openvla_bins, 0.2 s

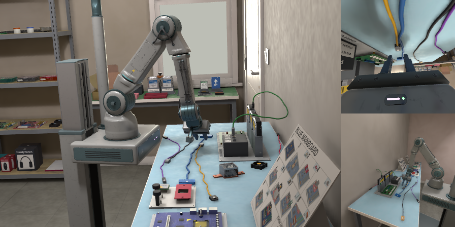R 138 107 1927, 27 50 82, -95 -2 32, 32. Base. Camera 571, -5 -98 -22

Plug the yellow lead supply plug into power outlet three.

128 141 133 128 128 128 51 128 128 128
